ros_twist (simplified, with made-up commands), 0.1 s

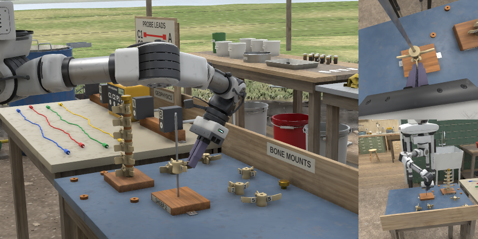R 684 -83 111, -55 6 -84, 11 99 0, 3. Base. Camera -126 -1349 546, 51 83 -21, 85 -53 -3

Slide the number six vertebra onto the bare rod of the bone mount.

twist: {linear: {x: 0.002, y: 0.004, z: -0.164}, angular: {x: 0.00, y: 0.00, z: 0.00}}
gripper: {position: 0.000}
cmd_vel: {linear: {x: 0.000, y: 0.000}, angular: {z: 0.00}}
